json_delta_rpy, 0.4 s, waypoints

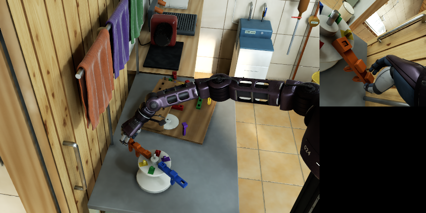R 660 -390 125, 17 -26 -95, 84 54 0, 31, tips 13 17 104, 20 61 105, 5 61 105, -8 34 54, -18 33 49. Base. Camera 771 535 1093, -19 -74 -65, -97 23 2

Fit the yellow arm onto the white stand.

{"arm": {"position": {"x": -0.3, "y": 0.2, "z": 22.9}, "grip": 0.43, "thumb": {"thumb_x": 0.0, "thumb_y": -2.0, "thumb_z": 0.0}, "index": {"index_x": 0.0, "index_y": 2.0, "index_z": 0.0}, "middle": {"middle_x": 0.0, "middle_y": 2.0, "middle_z": 0.0}, "ring": {"ring_x": 0.0, "ring_y": 0.0, "ring_z": 2.0}, "little": {"little_x": 0.2, "little_y": 0.0, "little_z": 0.4}}, "base": {"forward": -0.1, "left": -0.2, "turn_left": 0.0}}
